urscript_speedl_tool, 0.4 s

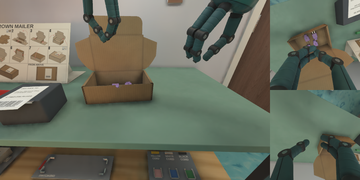R 162 45 269, -19 96 21, -92 -10 -38, 30, tips 0 -24 145, 12 23 146, -12 23 147. L -86 5 334, -4 98 19, -95 -9 30, 0, tips 0 5 144, 12 -4 146, -12 -3 146. Base. Head -7 28. Camera 220, 0 47 88, 100 0 0

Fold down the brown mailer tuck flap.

speedl(in_tool([-0.124, -0.021, 0.003, -0.24, -0.13, -0.66]), a=5) # right
rq_move(195) # right
set_thumb([0.000, 0.000, 0.000]) # right
set_index([0.000, 0.000, 0.000]) # right
set_middle([0.000, 0.000, 0.000]) # right
speedl(in_tool([-0.065, 0.026, -0.078, -0.12, -0.06, 0.70]), a=5) # left
rq_move(255) # left
set_thumb([0.000, 0.000, 0.000]) # left
set_index([0.000, 0.000, 0.000]) # left
set_middle([0.000, 0.000, 0.000]) # left
set_base([0.000, 0.000, 0.000])
set_head([0.00, 0.00])
